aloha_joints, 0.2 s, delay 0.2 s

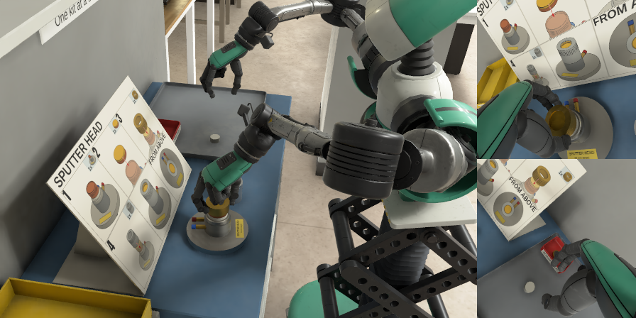R joints 127 78 -105 127 -100 66 -142, 469 -230 1020, 1 0 -100, 96 26 1, 46, tips 15 17 125, 24 77 125, 7 77 125, -10 41 66, -21 39 60. L joints 135 43 -126 129 67 -76 108, 460 142 943, -1 0 -100, -93 -36 1, 44, tips 15 -17 124, 24 -76 126, 6 -76 125, -10 -42 56, -22 -41 52. Torso joints 221. Base. Camera 417 956 1643, 0 -81 -58, -100 -3 3
[2.349, 0.758, -2.196, 2.250, 1.171, -1.320, 1.882, 0.46, 0.015, -0.017, 0.124, 0.024, -0.076, 0.126, 0.006, -0.076, 0.125, -0.010, -0.042, 0.056, -0.022, -0.041, 0.052, 2.213, 1.354, -1.837, 2.222, -1.749, 1.143, -2.480, 0.48, 0.015, 0.017, 0.125, 0.024, 0.077, 0.125, 0.007, 0.077, 0.125, -0.010, 0.041, 0.066, -0.021, 0.039, 0.060, 0.221, 0.000, 0.000, 0.000]

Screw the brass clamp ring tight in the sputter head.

[2.279, 1.092, -2.167, 2.253, 1.233, -0.856, 0.840, 0.31, 0.017, -0.047, 0.117, 0.022, -0.062, 0.123, 0.006, -0.063, 0.122, -0.010, -0.042, 0.056, -0.022, -0.042, 0.051, 2.212, 1.354, -1.838, 2.221, -1.750, 1.143, -2.480, 0.48, 0.015, 0.016, 0.125, 0.024, 0.078, 0.125, 0.006, 0.077, 0.125, -0.010, 0.041, 0.066, -0.021, 0.039, 0.060, 0.221, 0.000, 0.000, 0.000]
